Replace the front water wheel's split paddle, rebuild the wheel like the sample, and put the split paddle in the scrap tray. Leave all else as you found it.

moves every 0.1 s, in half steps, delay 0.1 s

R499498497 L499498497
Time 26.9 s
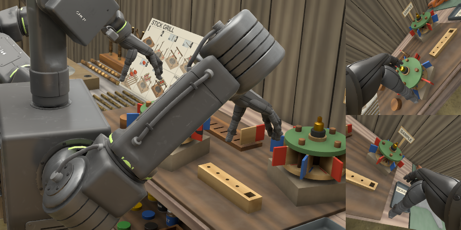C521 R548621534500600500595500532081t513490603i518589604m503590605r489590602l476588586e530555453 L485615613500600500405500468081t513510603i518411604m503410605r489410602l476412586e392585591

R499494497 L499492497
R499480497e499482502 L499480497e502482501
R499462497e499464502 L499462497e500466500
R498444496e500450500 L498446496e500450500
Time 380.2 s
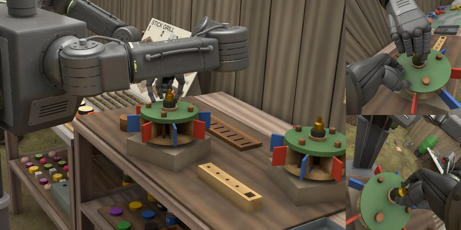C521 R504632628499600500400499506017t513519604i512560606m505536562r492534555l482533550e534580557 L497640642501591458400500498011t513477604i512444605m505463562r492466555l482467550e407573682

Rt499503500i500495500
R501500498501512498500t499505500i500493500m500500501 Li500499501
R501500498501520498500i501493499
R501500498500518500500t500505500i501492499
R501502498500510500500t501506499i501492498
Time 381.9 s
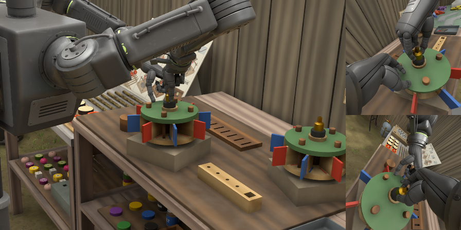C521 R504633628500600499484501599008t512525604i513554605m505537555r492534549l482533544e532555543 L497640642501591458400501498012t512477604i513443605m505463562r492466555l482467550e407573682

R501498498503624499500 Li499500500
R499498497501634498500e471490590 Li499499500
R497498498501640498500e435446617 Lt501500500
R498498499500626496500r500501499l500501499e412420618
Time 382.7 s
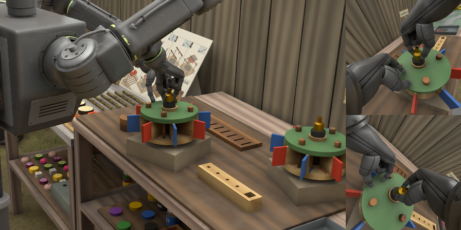C521 R504633628500600500589500545008t514525604i513554605m505538553r492535547l482535543e521549565 L497640642501591458400501498012t513478604i513444605m505463562r492466555l482467550e407573682

R498498496500502500500t501523491r500501499
hold
hold
hold
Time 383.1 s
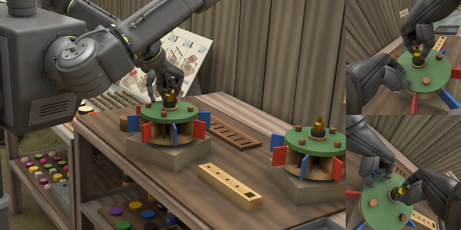C521 R504633628500600500590500544008t514525604i513554605m505538553r492536547l482535543e520548565 L497640642501591458400501498011t513477604i513444605m505463562r492466555l482467550e407573682

R499498497t501514495i503483494
R499496497t500502499i500497499
Rt500499500i500501500
R499496497499492502500t500499500i499501500
R499498497499450502500t500499500i500501500
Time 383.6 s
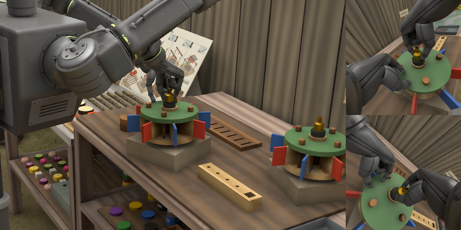C521 R504632628500600500590500544011t514523604i513555606m505538553r492536547l482535543e520548565 L497640642501591458400501498011t513477604i513444605m505463562r492466555l482467550e407573682

R499500497499404502500t500498500i500502500e540508426
R499500497500370500500t499496500i500504500m500499503r500499502l500500501
R500500496502360501500i500503499m500499506r500499503l500499503e555536396
R499498497502370501500m500499506r500498506l501498506e549546411
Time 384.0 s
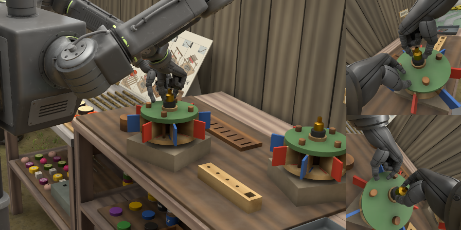C521 R504633628500600499563501578014t514521604i513559606m505537553r492536547l482535543e525549556 L497640642501591458400501498011t513477604i512444605m505463562r492466555l482467550e407573682

R501498498502386501500i500500499m500500505r500500504
R500498500502398501500t499500500i500499500m500500504r500500502l500500503e519526463
R499498502503404502500m500500502r500500502l500500502e528556472 Li500498501
R499498502503404502500m500500503
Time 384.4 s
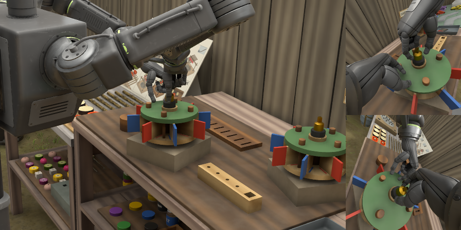C521 R504633628501600498495502600017t513519604i513560605m505536560r492535552l482533548e531555543 L497640642501591458400501498011t513477604i512444605m505463562r492466555l482467550e407573682

R500500500502400501500
R501502498500386500500m500501503r500500502l500500501
R499502497501370503500m500501501
R497500498501358503500e495574578
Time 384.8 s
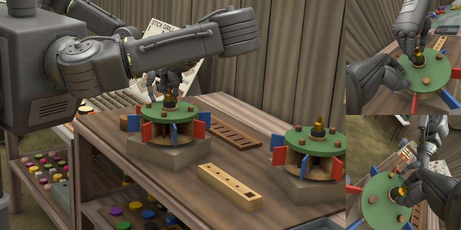C521 R505633628501600499440502580017t513519604i513560605m506536562r492534554l482533550e537570542 L497640642501591458400501498011t513477604i513444606m505463562r492466555l482467550e407573682

R497500498501358503500r500499501e480546599
R494498499501394503500e477518584 Li499497500
Rm499500501 Li499496500
R495500497500480500500m499500501
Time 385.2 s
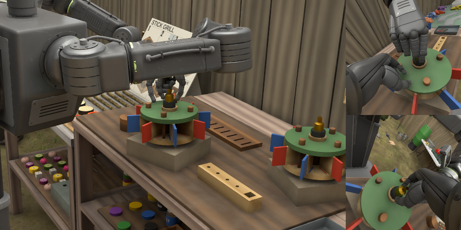C521 R505633628500600500401500514017t513519604i513559605m506537562r492534556l482533550e535580555 L497640642501591458400501498010t513477604i513445605m505463562r492466555l482467550e407573682

hold
Lt499501500
R499500497501502498500t500501500i500499500 Li498497501
R500500496501518498500t500504500i500496500
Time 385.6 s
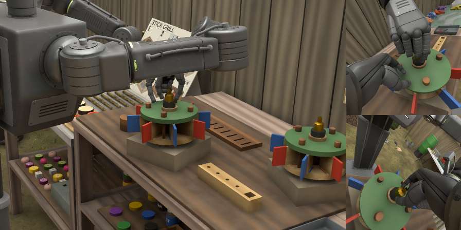C521 R504632628499600500400499505016t513519604i513559605m505536562r492533556l482533550e534580557 L497640642501591458400501498011t513477604i513444605m505463562r492466555l482467550e407573682

R500498496501536498500
R500500496500534500500t500504500i500496500m501500500
Rt500499500i500496500
R499502497500508500500i500496500
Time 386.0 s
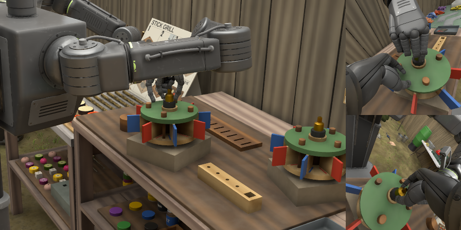C521 R504632628499600500402500522012t513521604i513555605m505537562r492533556l482533550e536579553 L497640642501591458400501498011t512477604i512444605m505463562r492466555l482467550e407573682

R499502497499508497500t500503500i500498500e500492496
R499502497499542497500t501514497i502489496m500500499r500500498l500500499
R500502496499586497500t502523493i503480492m500500497l501500498e511466441
R500502496501620498500t503526490i504476489r500500497
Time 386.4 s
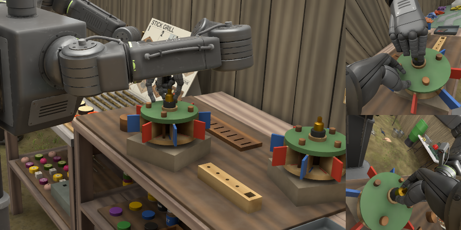C521 R504633628501600499406501534010t512523604i513553605m506537561r492533555l482533550e536578552 L497640642502591458400501498011t512477604i512444605m505463562r492466555l482467550e407573682

R500500496503632499500i504478490m500500497l501500498e494414441 Li499497500
R499500497504622500500i505477490m500500497r500500497l500500498
R499498497503608502500l500500498
R498500496502594501500m500500497r500500498l500500498e463404513 Lt501501501
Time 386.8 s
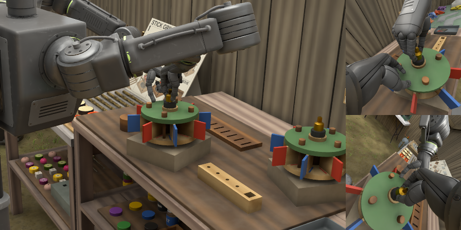C521 R504633628501600499461501592008t512525604i513553605m506537557r492533552l482533547e534561542 L497640642501591458400501498012t512477604i512443605m505463562r492466555l482467550e407573682

R497500494499596502500r500500498l500500498e481460512 Li500499501
R498500496500606500500
R499500497503620499500t504523491m500501498r500500498l500501498
R501498498504630498500 Lt499501500
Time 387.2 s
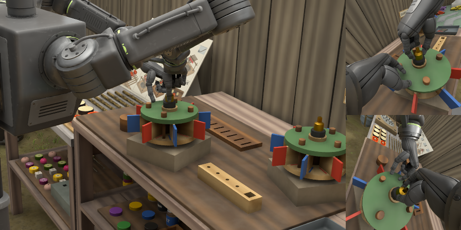C521 R504633628499600498521502598008t512525604i512554605m506537554r492533549l482533545e532556545 L497640642501591458400501498012t514478605i513444606m505463562r492466555l482467550e407573682

R499498497504636498500e469490590 Li499498500
R497500498502636497500r499501499l500501499e437458614
R497498498502612497500e427444603
R498498496500570496500
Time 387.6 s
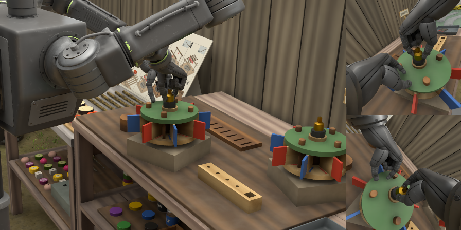C521 R504633628499600499579501562008t513525604i513554605m506538553r492534548l482534543e527554557 L497640642501591458400500498012t513478605i513444605m505463562r492466555l482467550e407573682

Lt499500499
R500498496r500501499
Lt498500499
Rt501523491i505474489 Lt499500500i498498500
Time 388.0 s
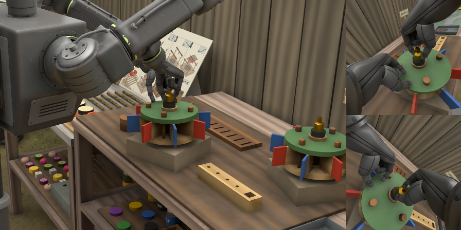C521 R504633628501600500590500544008t514525604i513554605m506538553r491535547l482535543e521549565 L497640642501591458400501498012t513478604i513444605m505463562r492466555l482467550e407573682

Rt500512497i502486496e496494500 Lt500500501
R499496497t499500500i500499500r500499500e491488499
Rt500499500i500501500e490486501 Li499498501
Rt500499500i500501500 Lt501500500i499498501
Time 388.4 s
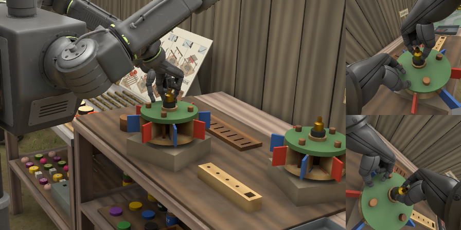C521 R504633628501600499590500544010t514524604i512555605m506538553r492534547l482535543e520548565 L497640642501591458400500498011t512477605i512444605m505463562r492466555l482467550e407573682

R499498497502476501500t500498500i500501500
R499500497501430503500t500498500i500502500e531502446
R499500497499390502500t500497499i500502499
R500500496499366502500i500502499e564538394
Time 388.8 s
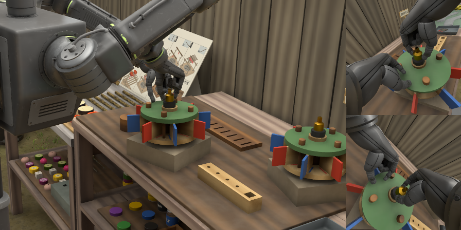C521 R504633628500600499571501570015t514521604i512559605m506538553r492534547l482535543e523547559 L497640642502591458400501498012t513477604i512444606m505463562r492466555l482467550e407573682

R500500496502366501500t500499500e565560395
R502500497502376501500e551554416
R502498497502388501500t500499500i500499500m500500501r500500501l500500501
R500498500503396502500t499499500m500499504r500500503l500500502e518528469
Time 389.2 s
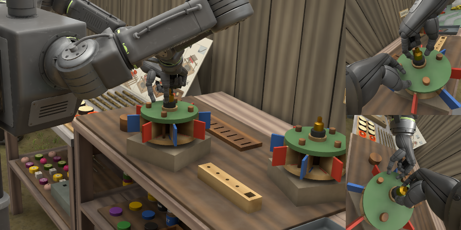C521 R504633628500600498512502599016t514520604i512560605m506538553r492534547l482535543e531554546 L497640642502591458400501498011t513478604i512444606m505463562r492466555l482467550e407573682

R499496502503402502500
R501498503503404502500r500500503 Li500498500
R503498499502392501500m500500503r500500503l500500501
R501500498501376503500i500500501m500500504l501498503
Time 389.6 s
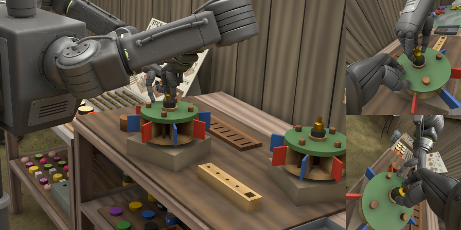C521 R504633628501600499455502589016t513519604i512559605m506537557r492534551l482535545e534562541 L497640642502591458400501498012t513477604i512444605m505463562r492466555l482467550e407573682

R498500496501364503500i500501501r500501503e504588565
R497500498502362504500r500500502l500499503 Lt499500500
R494500499502396504500m499500502r500500502
R496500500501440503500m499500503
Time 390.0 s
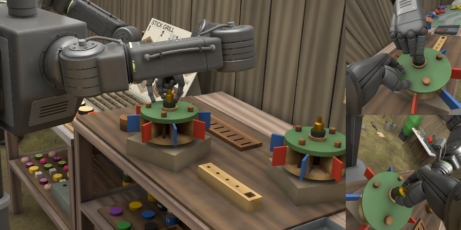C521 R505633628500600500405500532017t513519604i512560606m506537560r492534554l482533548e537578549 L497640642501591458400500498012t513478604i513444605m505463562r492466555l482467550e407573682

hold
Rl501500501
Rm500501502 Li499498501
Rt499500501i500497500r500500501
Rt499503501i500493500
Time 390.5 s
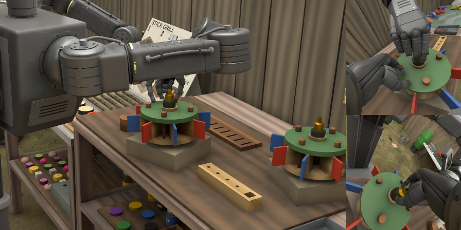C521 R504632628499600500401499515017t513519604i512560606m505536561r492534555l482533549e535580555 L497640642501591458400501498011t513477604i513444605m505463562r492466555l482467550e407573682

R501500498m500500501
R500500500501502498500t500505500i500493500
Rt500505500i500498500
R499502497t500503499i501494498
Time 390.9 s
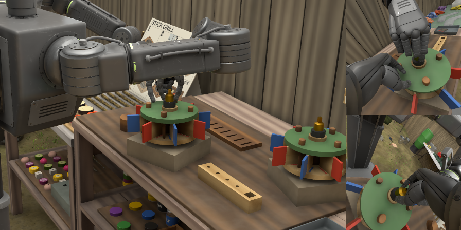C521 R504632628500600500401500516012t512522605i512555606m505536562r492534556l482533550e535580555 L497640642501591458400501498011t512477604i512444606m505463562r492466555l482467550e407573682

R499502497500502500500t501516495i503481493m500500499r500500498l500500499
R499502497500528500500t503525490i505473488m500500497l500500498e505488484
R501500498500562500500t503528488i505471486r500500497
R501500498500590500500t504531486i506470484m500500497l500500498
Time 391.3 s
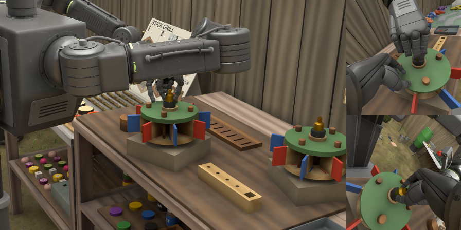C521 R504633628500600500402500520009t512523604i513553605m505537560r492534554l482533549e535580554 L497640642502591458400501498012t512477604i512444606m505463562r492466555l482467550e407573682

R500500496500602500500t505533484i507467481m500500497r500500498l500500498e509458436
R499498497500606500500i506467481r500500498 Li500499500
R499498497503606499500m500500497r500500498l501501498 Lt501500500
R499498497503604499500i507467482r500500498
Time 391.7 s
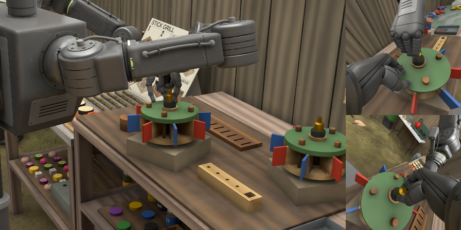C521 R504633628501600499428501569008t511525604i513553605m505537557r492534552l482533546e537573544 L497640642502591458400501498012t512477604i512443606m505463562r492466555l482467550e407573682

R499500497502600501500e473412498
R498500496500598500500m500500498r500500498l500500498e483450506 Lt500501500
R498500496500600500500
R499498497501604498500 Li499500499
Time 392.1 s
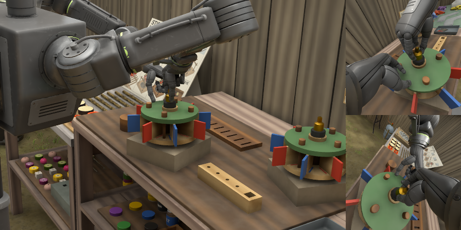C521 R504633628500600499480501598007t511525604i513553605m505537555r492534550l483534545e534559542 L497640642501591458400501498012t513477604i513443606m505463562r492466555l482467550e407573682

R501498498503608499500t507531485m500501499r500501499l500501499
R501498498503608499500
R499498497501608498500e471484578
R499500497499606497500e456466592 Li499500501
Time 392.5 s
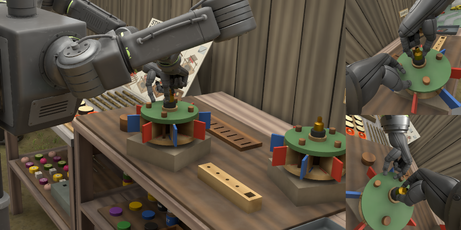C521 R504633628499600499541501591008t513525604i513553606m505537553r492534548l482535543e533560547 L497640642501591458400500498012t513478604i513443605m505463562r492466555l482467550e407573682

R497498498499606497500r499501499e433440600 Lt499500501
R498498496499584497500e434442582
R498498496499552497500 Lt499499500
hold
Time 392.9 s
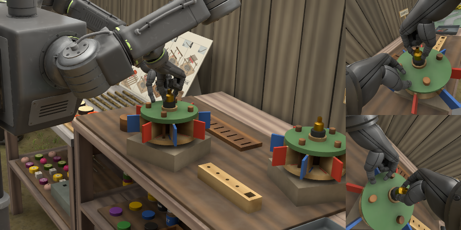C521 R504633629500600500585500552008t514525604i513553605m505538553r491535547l482535543e524552562 L497640642501591458400500498012t513478605i512444605m505463562r492466555l482467550e407573682

R500498496500506500500
hold
Rt503530486i507468483r500501499
Rt501516495i503483494e495494501 Li500498501
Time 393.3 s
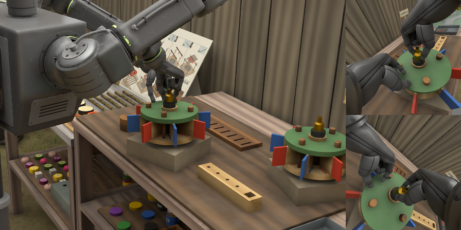C521 R505633628500600500590500544008t514525604i513553605m505538553r491535547l482535543e521550565 L497640642501591458400500498012t513478605i512444605m505463562r492466555l482467550e407573682

R499496497t499500500i500500501r500499500
Rt500499500i500501500r500499500e489486503
Rt500499500i500501500 Lt499499500
R499498497500470500500t500498500i500501499
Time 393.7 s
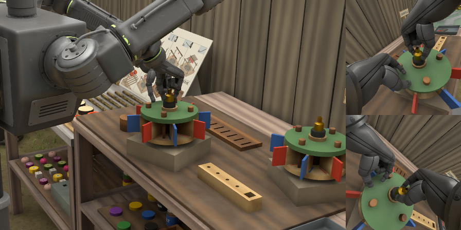C521 R504633628500600500590500544011t514523605i513555606m505538553r491535547l482535543e520549565 L497640642501591458400501498011t512478605i513444606m505463562r492466555l482467550e407573682

R499500497499426502500t500497499i500502499 Lt501500500i499498500
R500500496499386502500t499495500i500504499m500500502r500499503l500499501e548512412 Lt500501500
R500500496499366502500t499497500i500504499m500500505l500498504e558532395 Lt500501500
R500498496502366501500m500500506r500499506l500499503e558550399 Li500498500
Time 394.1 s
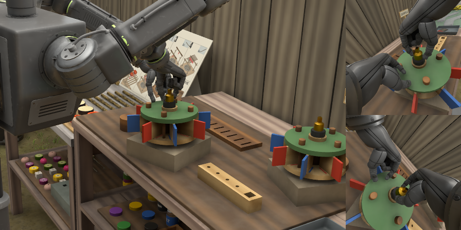C521 R504633628500600499570501571016t514520604i513558605m505538553r492535548l482535543e524549558 L497640642502591458400501498011t513477605i512444605m505463562r492466555l482467550e407573682

R499498497502374501500i500501500m500500505l500499502e546552420
R501500498502384501500i500499500m500500504l500500501
R502498501503394502500m500500502r500500502l500500501e522540469
R502498501503400502500m500500502r500500502l500500501
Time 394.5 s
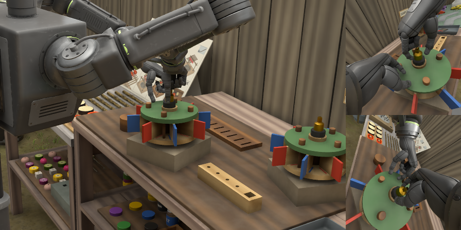C521 R504633628501600498501502600018t513518604i513561605m505537559r492534553l482533546e532556544 L497640642501591458400500498012t512478605i513444605m505463562r492466555l482467550e407573682

R501500503503400502500m500500503l500500501
R501500498502386501500l500500501
R499500497501372503500l500500501
R497500498501360503500l501500501e498578572
